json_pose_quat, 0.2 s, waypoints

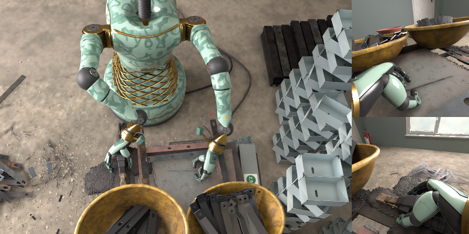R 512 -149 21, 66 7 -75, -4 -99 -12, 49, tips 13 8 104, 18 70 105, 3 70 105. L 557 111 1, -2 -58 -81, -100 3 0, 10, tips 14 -23 90, 15 -56 91, 5 -36 62. Camera 957 -97 1184, -47 13 -87, 17 98 6
{"right": {"position": [0.512, -0.149, 0.021], "rotation": [0.050, -0.935, 0.039, -0.350], "gripper": 0.049, "thumb": [0.013, 0.008, 0.104], "index": [0.018, 0.070, 0.105], "middle": [0.003, 0.070, 0.105]}, "left": {"position": [0.557, 0.111, 0.001], "rotation": [0.221, 0.663, -0.683, 0.213], "gripper": 0.010, "thumb": [0.014, -0.023, 0.090], "index": [0.015, -0.056, 0.091], "middle": [0.005, -0.036, 0.062]}}

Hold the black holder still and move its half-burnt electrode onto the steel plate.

{"right": {"index": [0.018, 0.070, 0.106]}, "left": {"position": [0.558, 0.111, 0.003], "thumb": [0.014, -0.024, 0.090]}}
